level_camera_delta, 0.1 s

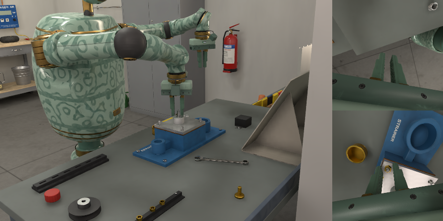R 27 393 1181, 0 100 -1, 99 0 -14, 22. L 157 278 1527, 0 100 0, -96 0 -28, 13. Base. Camera 491, -1 31 95, 100 4 0

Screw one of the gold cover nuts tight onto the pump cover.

R500499500500443500500 L500500500 B500500500
